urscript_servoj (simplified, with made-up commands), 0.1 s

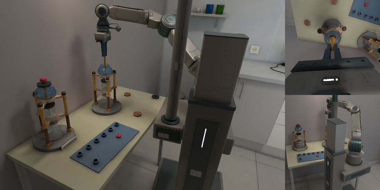R joints -49 53 79 66 -52 96 17, 117 584 351, 0 0 -100, -99 -12 0, 10. Torso joints 396. Base. Camera -848 70 622, 86 25 -44, 30 -95 4
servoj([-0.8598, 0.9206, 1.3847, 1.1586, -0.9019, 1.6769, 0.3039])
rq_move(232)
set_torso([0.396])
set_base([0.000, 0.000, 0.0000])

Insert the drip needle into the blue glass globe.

servoj([-0.8445, 0.9372, 1.3829, 1.2015, -0.9127, 1.6418, 0.3213])
rq_move(254)
set_base([0.000, 0.000, -0.0001])
